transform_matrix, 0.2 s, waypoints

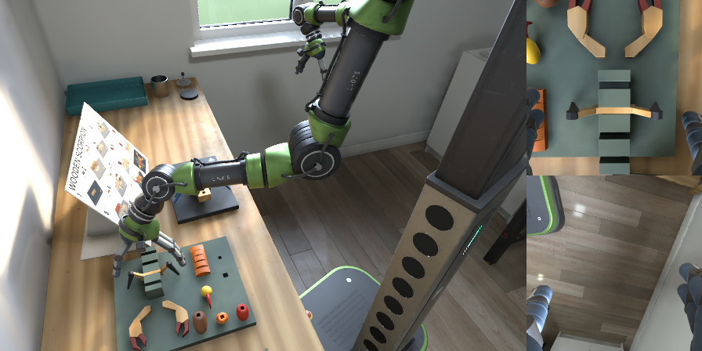R 646 -265 208, 0 0 -100, 100 0 0, 126, tips 0 -75 146, 12 74 147, -12 74 147. L 299 637 91, -24 9 -97, 42 91 -2, 126, tips 0 79 143, 12 -81 143, -12 -79 144. Base. Camera -266 764 851, 57 -49 -66, -63 -77 3
right matrix: 0.000 1.000 -0.003 0.646 1.000 0.000 0.000 -0.265 0.000 -0.003 -1.000 0.208; gripper: 0.126; thumb: 0.000 -0.075 0.146; index: 0.012 0.074 0.147; middle: -0.012 0.074 0.147
left matrix: -0.875 0.421 -0.240 0.299 0.412 0.907 0.091 0.637 0.256 -0.019 -0.966 0.091; gripper: 0.126; thumb: 0.000 0.079 0.143; index: 0.012 -0.081 0.143; middle: -0.012 -0.079 0.144
base: 0.000 0.000 0.000

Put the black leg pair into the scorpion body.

right matrix: 0.000 1.000 -0.002 0.646 1.000 0.000 0.000 -0.265 0.000 -0.002 -1.000 0.208
left matrix: -0.875 0.421 -0.239 0.299 0.412 0.907 0.092 0.638 0.255 -0.018 -0.967 0.083; thumb: 0.000 0.074 0.145; index: 0.012 -0.073 0.146; middle: -0.012 -0.073 0.146
